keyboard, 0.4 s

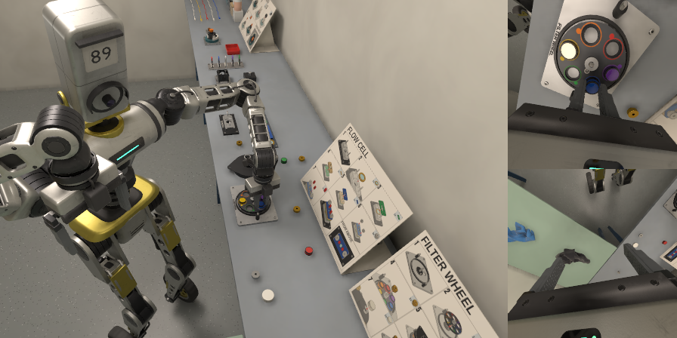R -265 521 402, 0 100 0, 55 0 84, 110. L 55 941 837, -1 100 0, 89 1 45, 24. Base. Camera 1833, 2 68 73, 100 -3 0

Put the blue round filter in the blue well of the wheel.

L> f8 x24
